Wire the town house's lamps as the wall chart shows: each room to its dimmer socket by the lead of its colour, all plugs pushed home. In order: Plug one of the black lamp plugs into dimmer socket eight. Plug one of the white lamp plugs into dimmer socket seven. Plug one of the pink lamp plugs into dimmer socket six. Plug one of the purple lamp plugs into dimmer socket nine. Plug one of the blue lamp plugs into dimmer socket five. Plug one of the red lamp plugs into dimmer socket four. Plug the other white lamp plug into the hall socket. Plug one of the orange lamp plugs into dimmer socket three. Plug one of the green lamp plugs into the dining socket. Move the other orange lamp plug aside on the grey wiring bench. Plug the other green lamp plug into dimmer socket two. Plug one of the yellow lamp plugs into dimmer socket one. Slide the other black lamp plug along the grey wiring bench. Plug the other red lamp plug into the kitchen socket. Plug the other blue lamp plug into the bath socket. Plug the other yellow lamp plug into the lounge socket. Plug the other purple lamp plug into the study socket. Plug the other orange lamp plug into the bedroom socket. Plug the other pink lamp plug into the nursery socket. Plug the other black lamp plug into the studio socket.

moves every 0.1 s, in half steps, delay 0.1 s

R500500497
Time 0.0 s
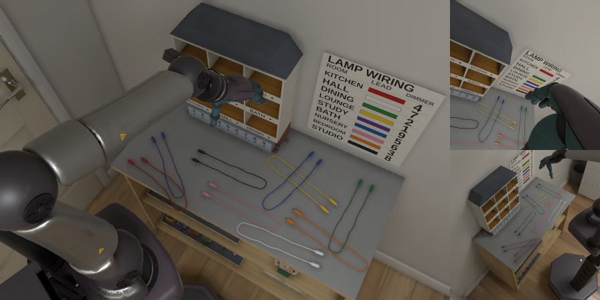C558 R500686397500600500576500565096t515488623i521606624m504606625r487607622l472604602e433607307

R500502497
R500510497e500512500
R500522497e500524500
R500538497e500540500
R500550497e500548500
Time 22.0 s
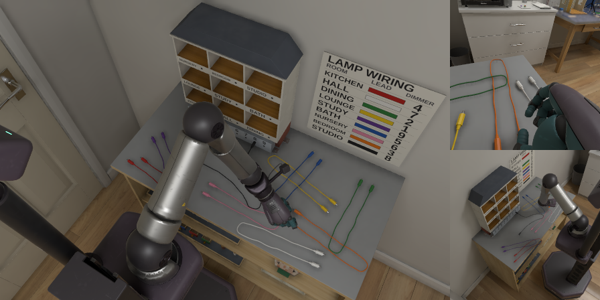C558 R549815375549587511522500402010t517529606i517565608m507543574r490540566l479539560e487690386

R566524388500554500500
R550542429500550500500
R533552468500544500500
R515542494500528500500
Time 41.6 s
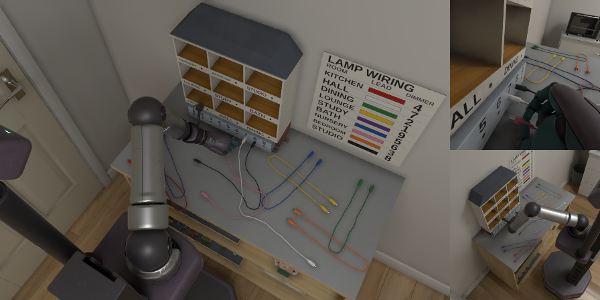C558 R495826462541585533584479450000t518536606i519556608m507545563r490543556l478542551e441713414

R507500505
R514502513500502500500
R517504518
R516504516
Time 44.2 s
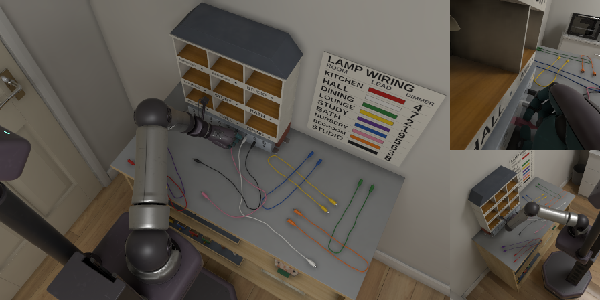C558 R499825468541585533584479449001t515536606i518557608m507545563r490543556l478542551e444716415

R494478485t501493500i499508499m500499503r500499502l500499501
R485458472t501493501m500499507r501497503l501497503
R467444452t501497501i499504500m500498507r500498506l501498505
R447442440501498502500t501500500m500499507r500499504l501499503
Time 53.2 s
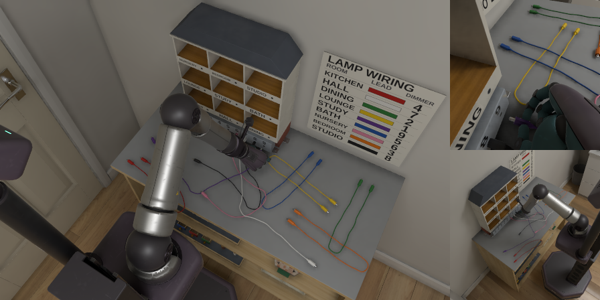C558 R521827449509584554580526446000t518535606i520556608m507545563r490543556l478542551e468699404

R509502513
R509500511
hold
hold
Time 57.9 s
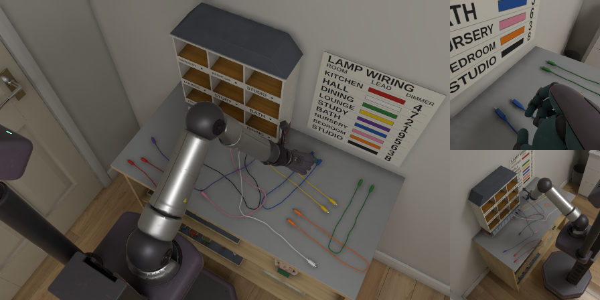C558 R562817438513587548595502470009t517530606i518565608m506543574r490540566l478540559e483700398

R516532516
hold
hold
hold
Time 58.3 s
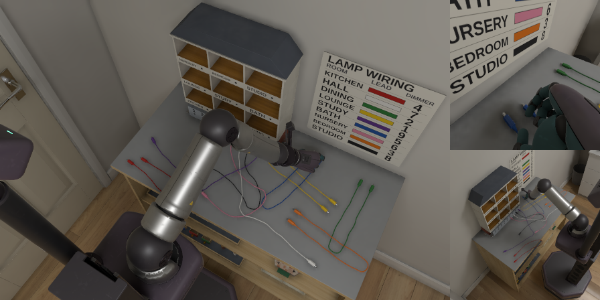C558 R567823443512587548597500476009t517530606i518565608m506543574r490540566l479539560e490707397

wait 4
R498500501
hold
hold
R499498498
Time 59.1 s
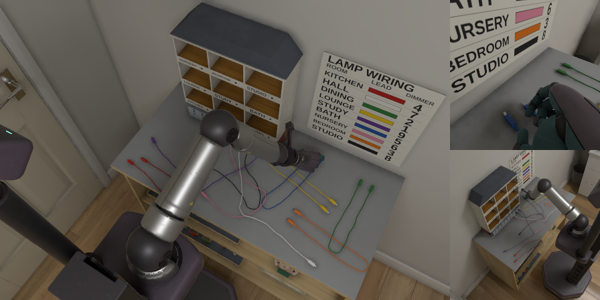C558 R567824443512587548597500476009t517530606i518565608m506543574r490540566l479539560e490708398

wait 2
R504508507500506500500t500499500
R509518516500514500500
R509526520498516501500
R509524520500516500500e384610592
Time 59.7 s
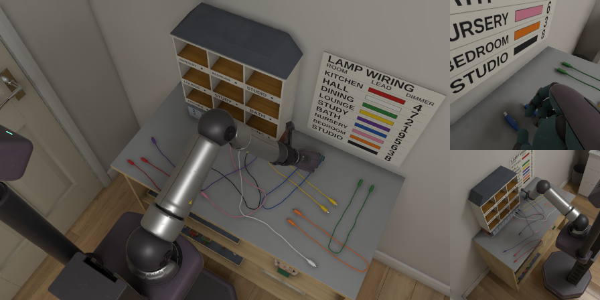C558 R568825444513587548596500473010t517529606i518565608m506543574r490540566l479539560e487711401

R510522518502512499500e361650593
R505514522504508498500e362662574
R500514521501506497500
R499512514501504497500
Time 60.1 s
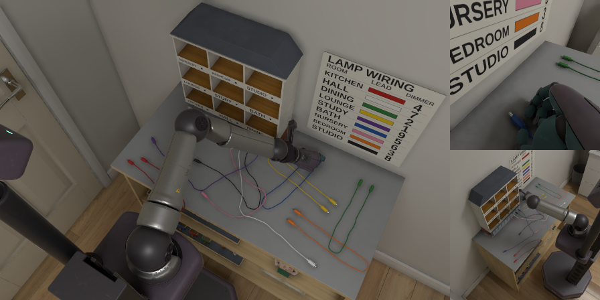C558 R570830448516587547594501466010t517529606i518565608m506543574r490540566l479539560e462737418

hold
R504506498
hold
Ri500501500
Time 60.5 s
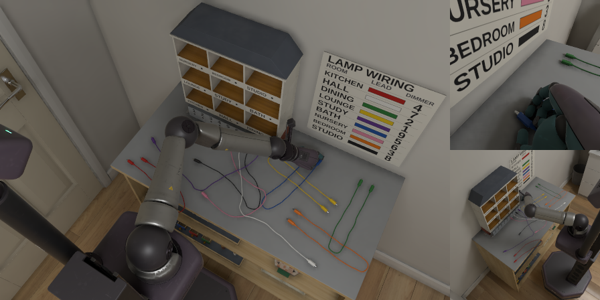C558 R570831449518587547593500464010t517529606i518565608m506543574r490540566l479539560e460741418

hold
hold
Rt500500501
hold
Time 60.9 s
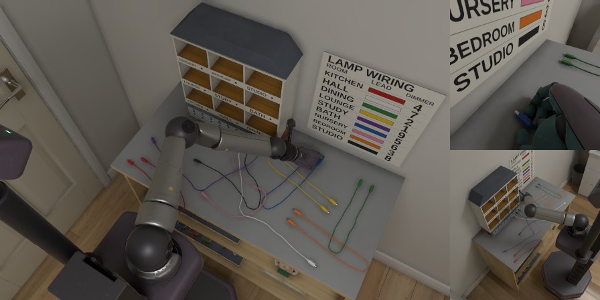C558 R570831449518587547593500464010t518529606i518565608m506543574r490540566l479539560e460741418

hold
Rt500501500i500499500
Rt499505500i500495500
R501498497
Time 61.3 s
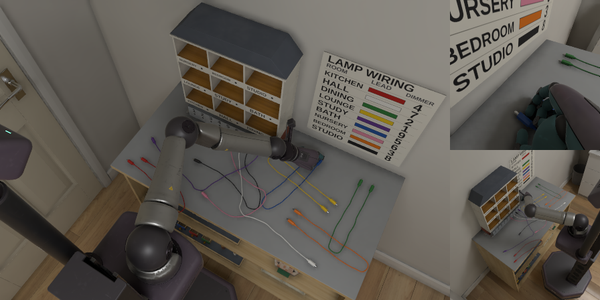C558 R570831449518587547593500464010t518529606i518565608m506543574r490540566l479539560e460741418

Rt500504500i501495500
Ri501495500
Ri501495500
R499494498t500497500i500499500
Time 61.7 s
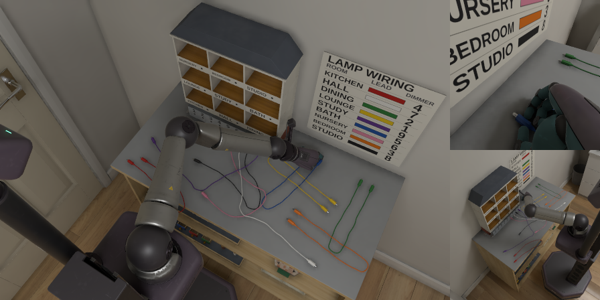C558 R570831449518587547593500464003t518533606i519560608m506543574r490540566l479539560e460741418

R499482498t501505497i501494496m500501498r500500498l500500498
R499468498t501514492i502488491m501500497r500500497l500500497
R501458497t501515493i502486492m501500497r500500497l501500497
R501458497t501511495i502489495m500500497r500500497l501501497
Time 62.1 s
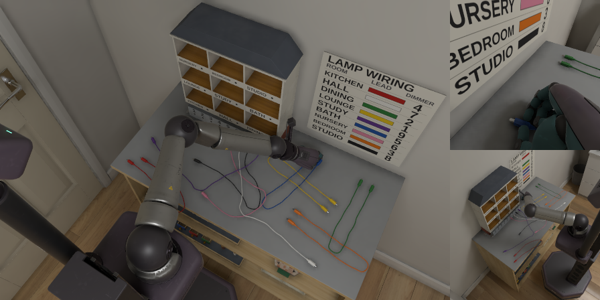C558 R570828449518587547593500464001t518534606i519557607m506543572r490540564l479539558e459739418

R500470496t500508496i501492497m500500497r500500497
Rt501508495m500500497r500500497l500500498
Rm500500497r500500497l500500498
Ri502492495m500500497l500500498
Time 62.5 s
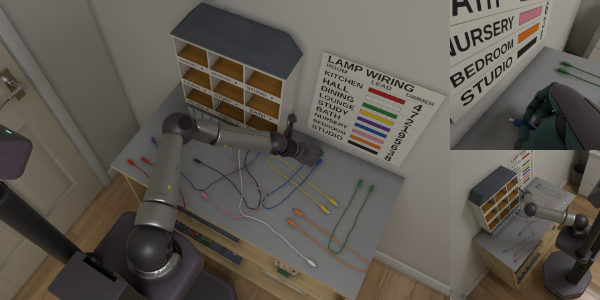C558 R570824449518587547593500464001t518534606i519556608m507543568r490540561l479540555e458736418

Rm500500497r500501497l500501498
hold
Rm500501498l500501498
Rm500501498r500501499
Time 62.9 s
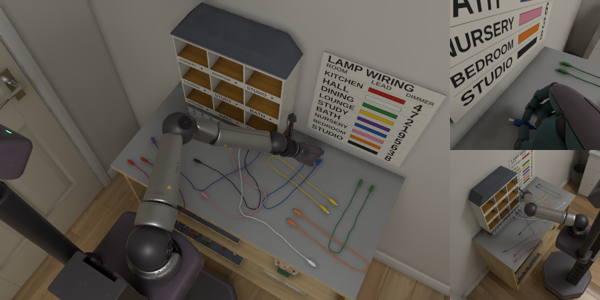C558 R570824449518587547593500464000t518534606i520556608m507543565r490540558l479540552e458736418

hold
hold
R489484472500498500500m500501499r499501499l500501500e500464496
R473470442500496500500e480452497
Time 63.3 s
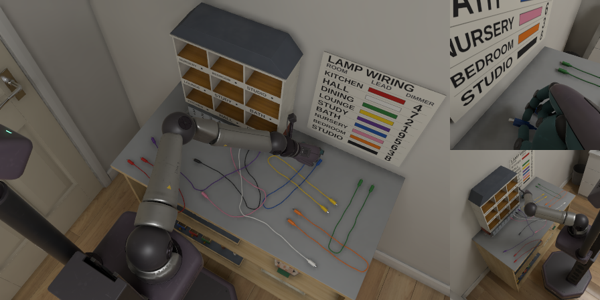C558 R570824449518587547593500464001t518534606i520556608m507544563r490541557l478541551e458735418

R447460413e440466503
R422460399e396500510
R399464396500502500500t501509495i501491494r500501499e370518508
R382466403501506497500t501511494i501489493e364510498
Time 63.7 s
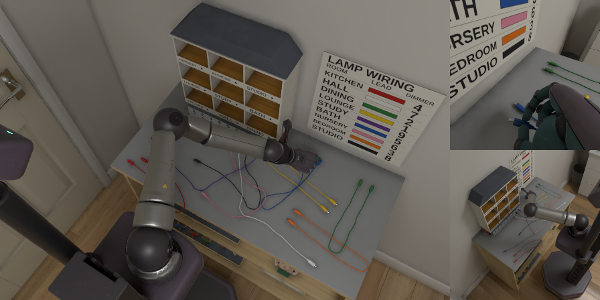C558 R562819438517587547594500466001t518534606i520556608m507545562r490542556l478542551e450731419

R365474433500508496500t501513493i502488492e354492484
R353484469499510494500t502515492i503486491e351466470
R348496515496510493500t502517490i504484489
R350506551495510491500t502519489i504483488
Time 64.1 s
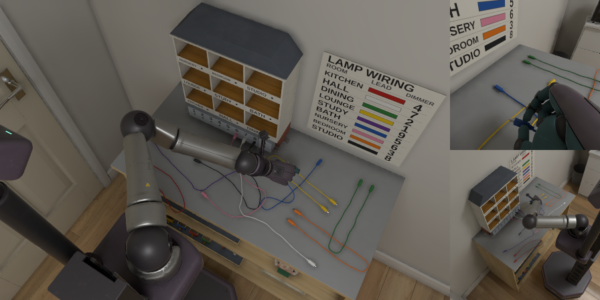C558 R541814426521586546593498462001t518534606i519556608m507545562r490543556l478542551e426731417

R355510576494508489500t502519488
R356510586493508488500e487384457
R356508591493508488500e497412465
R356508591493508488500
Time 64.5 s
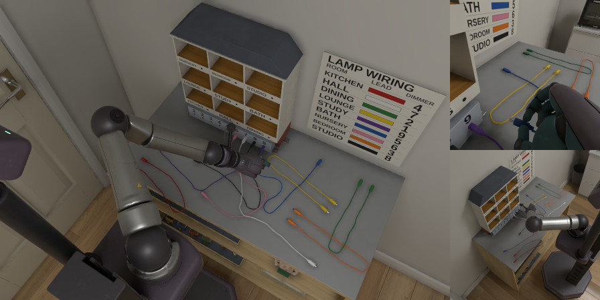C558 R517815436529586542590491458001t518534607i519556608m507545562r490543556l478542551e414714409

R355510589494508489500
R364514589494508489500e482508496
R394524589495510491500e491536512
R428538590496508493500
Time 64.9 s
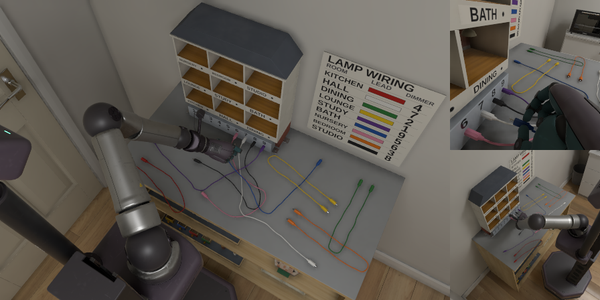C558 R494817451536585537587483454001t518534607i519556608m507545562r490543556l478542551e413708406

R471546580498508496500
R501546564499506498500
R512530539t502517489i504485489
R510514518t501516490i503485490
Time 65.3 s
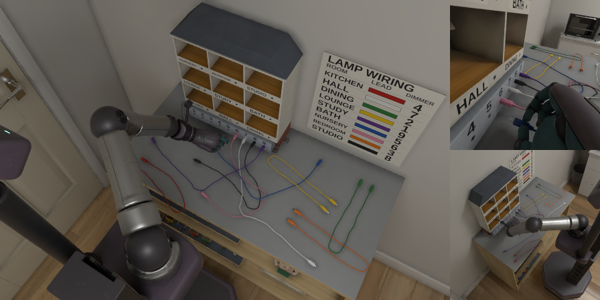C558 R486825466541585533584479450001t518534607i519556608m507545562r490543556l478542551e416720412

Rt501512493i502489493r500501499l500500499
Rt500508495i501493495
Ri499493495
hold
